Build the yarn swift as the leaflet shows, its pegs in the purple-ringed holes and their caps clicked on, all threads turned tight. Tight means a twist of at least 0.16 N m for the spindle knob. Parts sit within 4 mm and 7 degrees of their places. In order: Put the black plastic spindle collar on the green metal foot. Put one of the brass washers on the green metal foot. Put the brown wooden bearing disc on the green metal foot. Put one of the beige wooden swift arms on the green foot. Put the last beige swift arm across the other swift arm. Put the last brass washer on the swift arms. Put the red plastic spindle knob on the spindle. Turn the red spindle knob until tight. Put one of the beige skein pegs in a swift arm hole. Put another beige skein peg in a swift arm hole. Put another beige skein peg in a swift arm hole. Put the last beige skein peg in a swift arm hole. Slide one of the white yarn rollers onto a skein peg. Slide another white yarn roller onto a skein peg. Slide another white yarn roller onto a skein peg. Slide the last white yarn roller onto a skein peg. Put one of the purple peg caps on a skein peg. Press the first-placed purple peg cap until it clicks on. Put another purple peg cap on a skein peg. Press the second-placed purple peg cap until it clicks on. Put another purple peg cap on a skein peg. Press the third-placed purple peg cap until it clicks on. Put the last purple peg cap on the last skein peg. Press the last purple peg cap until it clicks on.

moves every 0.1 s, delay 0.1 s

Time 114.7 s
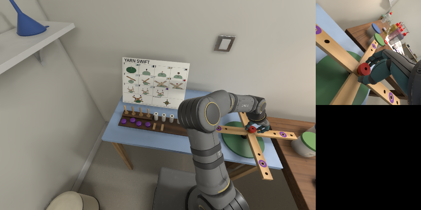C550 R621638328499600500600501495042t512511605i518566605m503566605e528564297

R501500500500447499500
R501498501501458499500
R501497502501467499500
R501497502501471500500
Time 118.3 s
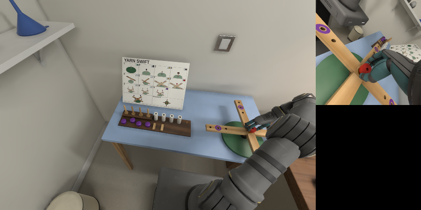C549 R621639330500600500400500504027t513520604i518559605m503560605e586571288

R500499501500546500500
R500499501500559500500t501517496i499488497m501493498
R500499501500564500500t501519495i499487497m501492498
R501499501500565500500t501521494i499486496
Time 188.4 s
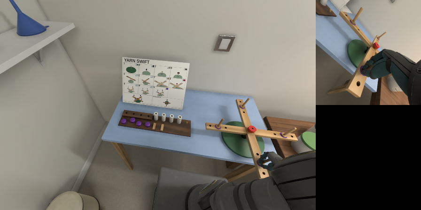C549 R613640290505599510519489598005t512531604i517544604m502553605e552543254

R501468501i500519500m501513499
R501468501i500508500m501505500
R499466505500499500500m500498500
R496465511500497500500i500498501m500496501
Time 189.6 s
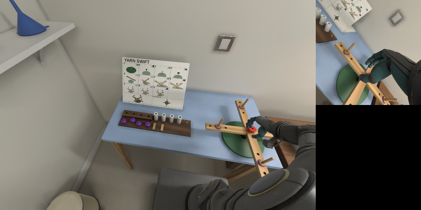C549 R596618321503600508495492600032t513517604i518562605m503562605e541543250

R452502550498482500500
R448502547498482500500
R445502543498482501500
R443501540498482501500
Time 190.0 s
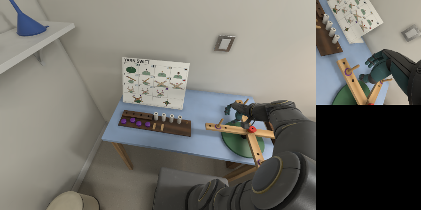C549 R580618338501600505474495597032t513517604i518562605m503562605e545543255

R441502536498483500500
R438504532498483500500
R437509527499484500500
R438515523499485501500
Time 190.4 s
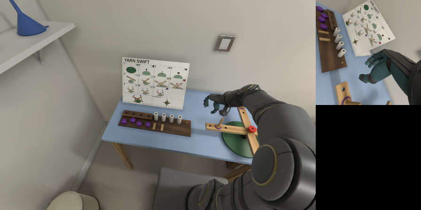C549 R559619350501600502455498589032t513517604i518562605m503562605e547543261

R442526519499486501500
R448536514499487500500
R461543509499489500500
R475543505499492500500
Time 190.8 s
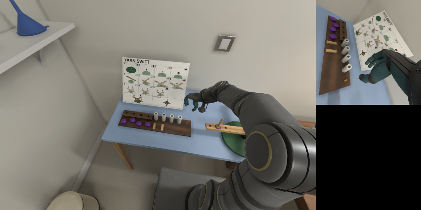C550 R539627354500600501440500580032t513517604i518562605m503562605e550544267

R488538503
R495530501
R499521501500499500500
R500514500
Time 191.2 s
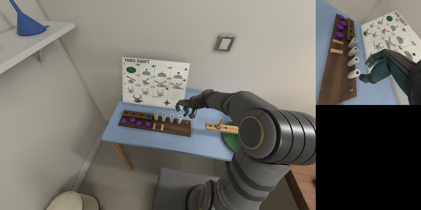C550 R534639355500600500436500577032t513517604i518562605m503562605e552546274

hold
R501504500
hold
hold
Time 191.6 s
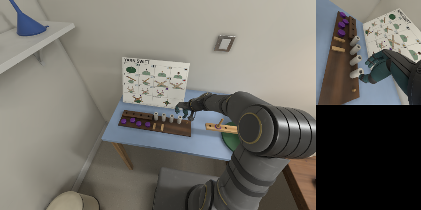C550 R534643355500600500435500576032t513517604i518562605m503562605e553547276

hold
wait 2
R501511500
R501522500
R501527500
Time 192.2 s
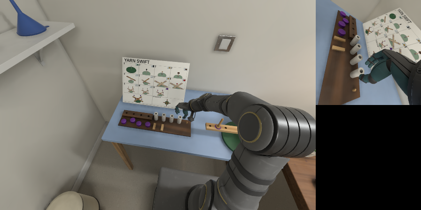C550 R534646355500600500435500576032t513517604i518562605m503562605e554548278

R500523500
R500514500
hold
hold
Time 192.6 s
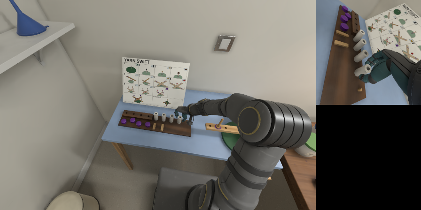C550 R534652355500600500435500576032t513517604i518562605m503562605e557550281

hold
Rt500502500i500497500m500497500
Rt500504500i500495500m500494500
Ri500495500
Rt500504500i500495500m500494500
Rt500503500i500495500m500494500
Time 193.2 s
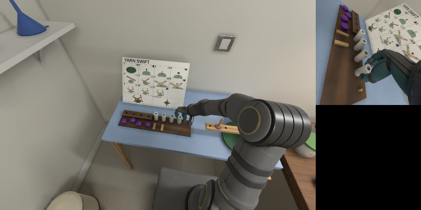C550 R534652355500600500435500576024t513520604i517557605m503556606e557550281

Rt500503500i500495500m500494500
Rt500504501i500494500m500494500
Rt500502500i500498499m500499499
Rt500506498i500496498m500498498
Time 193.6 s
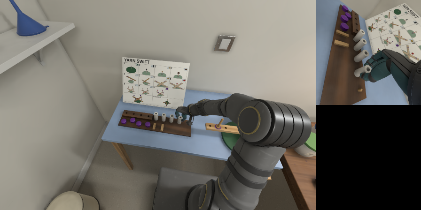C550 R534652355500600500435500576018t513521605i518553606m503552606e557550281

Rt501511497i500495498m500497498
R501498500i500494498
R501490500t500507498i500497499m501498499
R502480500m501497499
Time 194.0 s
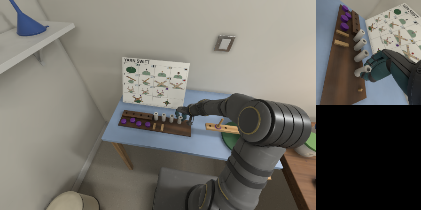C550 R534652355500600500435500576017t513523604i518552605m503552605e556550281

R507469499500501500500
R515462498500503500500
R532462496500507500500
R548466495500510501500
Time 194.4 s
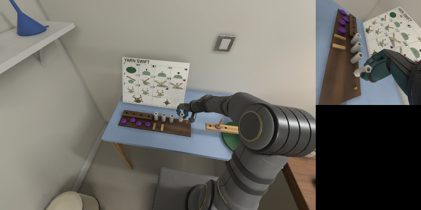C550 R536643354500600500436500577017t513523604i518553605m504553606e554547276

R560474493500513501500
R565479491500515500500
R566482490500516500500
R567482489500517500500
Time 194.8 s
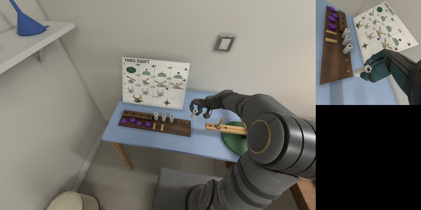C550 R557632352500600500450500586017t513523604i518553605m504553606e553544267

R567483488500518500500
R566483487499519500500
R566483486499520499500
R566483486499521499500
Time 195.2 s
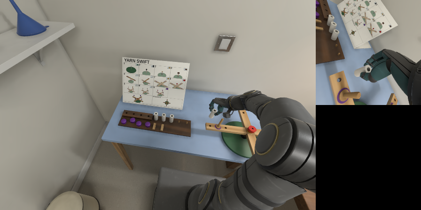C549 R580628350499600500470500596017t513523604i518553605m504553606e554545267

R566483485500521499500
R565483484500521500500
R565483482500521500500
R565483481500520500500
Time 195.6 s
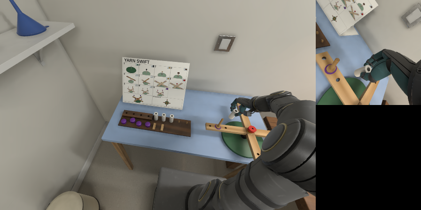C549 R600623345500600500492500600017t513523604i518553605m504553606e556545267

R565484481500520500500
R564483481500519499500t501507499i499496499
R564483480500518499500
R563483478500517499500t502508498i499495499m500496498
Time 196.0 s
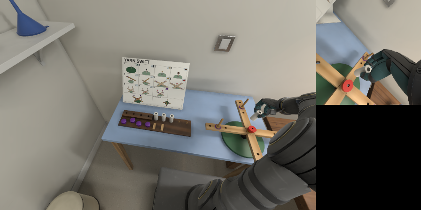C549 R622617339499600500516500599017t513523604i518553605m504553606e561547268

R563483477500515500500t502509497
R560484478500513500500t501510497i500494498
R553486480500511500500t500509498
R544488483500508499500
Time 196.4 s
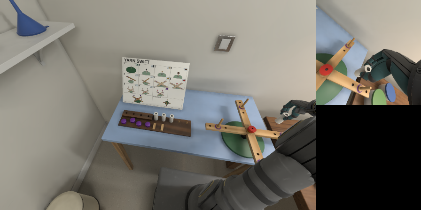C549 R646610330499600500535500594016t514523604i517552605m504552605e571551272

R534491487500505499500
R525493490
R517495494t500506498i500497499m500498499
R510497496
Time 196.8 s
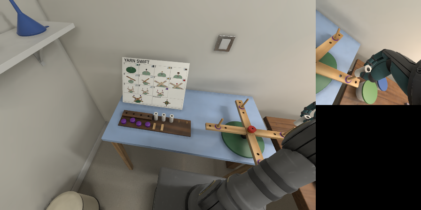C549 R657607325500600500541500591017t514523604i518552605m504552605e576554273

R505498498
Rt500506499
hold
hold
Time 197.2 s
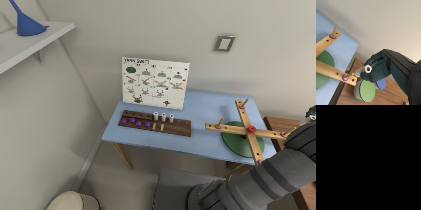C549 R659607324500600500541500591017t513522604i518552605m503552605e578555273

hold
hold
hold
R500509502499500500500
R499518503498500499500
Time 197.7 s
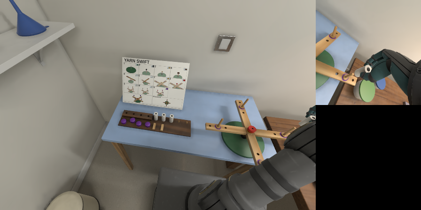C549 R659607324500600500541500591017t513522604i518552605m503552605e578555273

R499526504
R499529503
R500531502499500500500
R500531501
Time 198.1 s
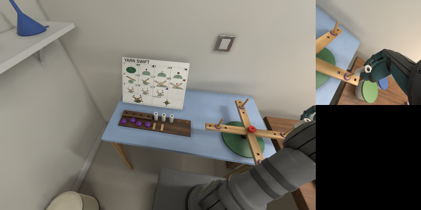C549 R659615325501600498541501591017t513522604i518552605m503552605e579556274

R500531500
R500530499
R500528498
R500525498
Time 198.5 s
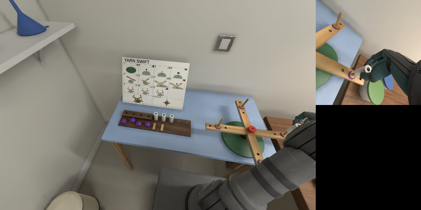C549 R659626325501600498541502591017t513522604i518552605m503552605e581558274

R500516499
hold
hold
hold
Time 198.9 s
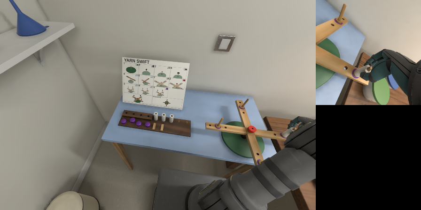C549 R659631324501600498541502591017t513522604i518552605m503552605e582559275

Rt500505499i500498500m500498500
R500498500t500502500i500499500m500499500
R500497500t500499500i500501500m500501500
R500494500t500499500
R500487501t500498500i500502500m500502500
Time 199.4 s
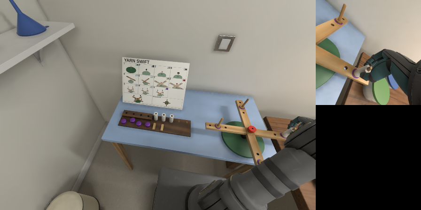C549 R659631324501600498541502591019t513521604i518553605m503553605e582559274

R499479501t500497500i500503500m500503500
R496471502t500495500i500506500m500507500
R490469504500499500500t500497500i500506500
R473475511500496500500i500505500m500505500
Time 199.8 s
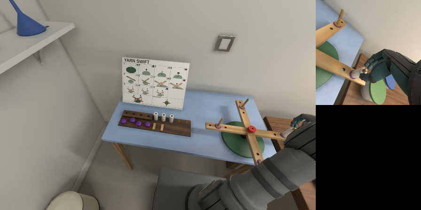C549 R659624325501600498541502591028t513518604i518558605m503558605e579556274

R456485517500493500500
R442495523500490501500
R437500523500488501500
R436503523500486501500
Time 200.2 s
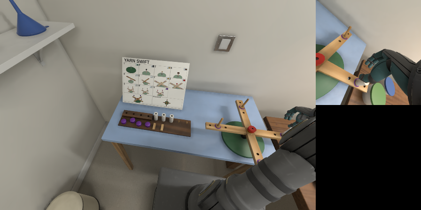C549 R644619330501600498533502594032t513517604i518561605m503562605e569550271

R435503522500485501500
R434504522500485501500
R435503521500484501500
R435504520500483501500
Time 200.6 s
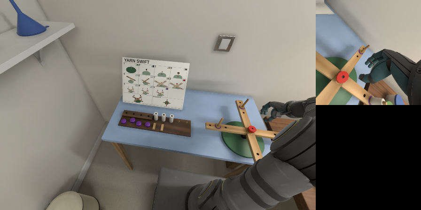C549 R624620337501600498518502598032t513517604i518561605m503562605e562547269

R435504520500482501500
R434504519500482501500
R434503518500482501500
R434503517501482500500
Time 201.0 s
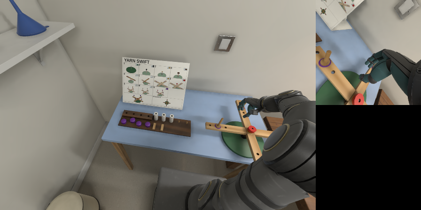C549 R602621344501600498498502600032t513517604i518561605m503562605e555545266

R434503516501482500500
R434504515500482501500
R433504515500482501500
R433504514500482501500
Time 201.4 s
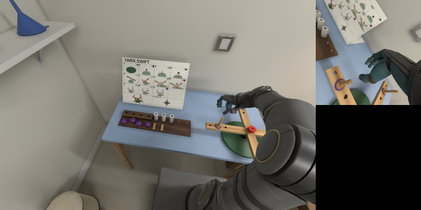C549 R576623351501600499474501597032t513517604i518561605m503562605e550544264

R433504513500483501500
R433503512500484501500
R433505511500484501500
R434508511501485501500
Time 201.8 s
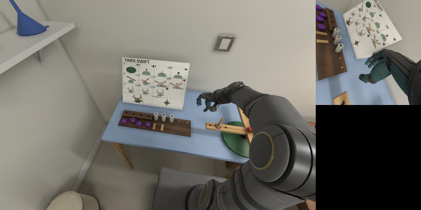C550 R555622352501600499456501590032t513517604i518561605m503562605e549543262

R436514510501486501500
R441522509501488501500
R449531507500490500500
R464535504500493500500
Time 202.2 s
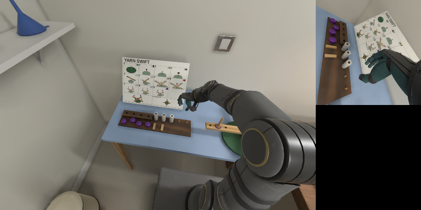C550 R533627356500600500441500581032t513517604i518561605m503562605e549544267

R478535502500495500500
R489529501
R496522501
R499514500
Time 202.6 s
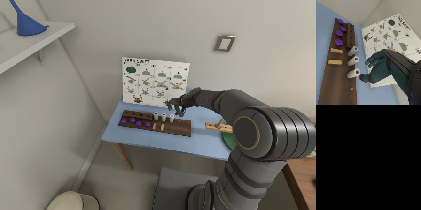C550 R522640357500600500435501576032t513517604i518561605m503562605e550547277

R501509500
hold
hold
hold
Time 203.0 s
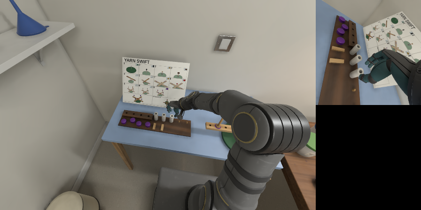C550 R522643357500600500436500576032t513517604i518561605m503562605e551547278

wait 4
R500500500
R500502500
R500511500
R501522500
R501526500
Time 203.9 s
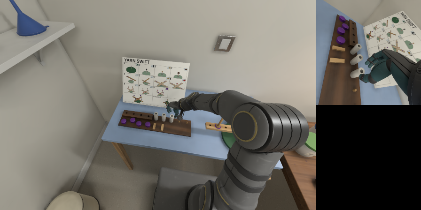C550 R522646357500600500436500576032t513517604i518561605m503562605e552549280

R501523500
R500514500
hold
hold
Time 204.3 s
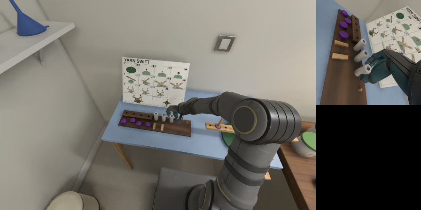C550 R522652357500600500436500576032t513517604i518561605m503562605e555551284

hold
Rt500503500i500497500m500497500
Rt500505500i500495500m500495500
Rm500495500
Rt500504500i500495500m500495500
Rt499504500i500495500m500495500
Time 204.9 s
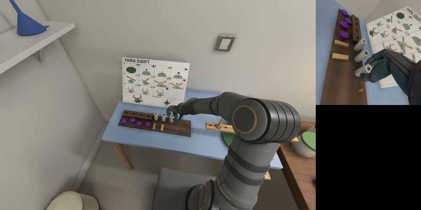C550 R522652357500600500436500576023t513521604i518557605m503557605e555551284

Ri500495500m500495500
Rt500499500i500495500m500494500
Rt501503499i500498499m500499499
Rt501508498i499497499m500499499
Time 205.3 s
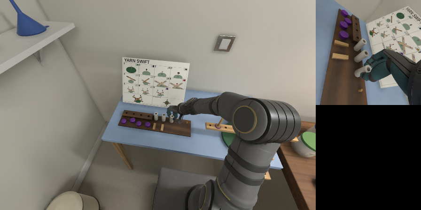C550 R522652357500600500436500576019t513521605i518553606m503553606e555551284

Rt501513497i499496498m500498498
R501498500t501511497
R501490500t500509498i500495498m500496498
R501480500t500506499i500495499m501496499
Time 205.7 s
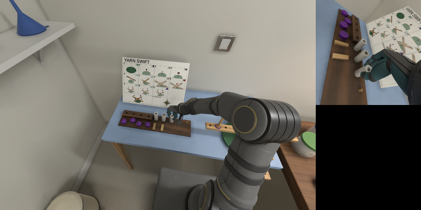C550 R522652357500600500436500576016t513524604i517553605m503554605e555551284

R504468499
R509459497i500496499
R521453493500502500500t500508498
R533452488500504500500
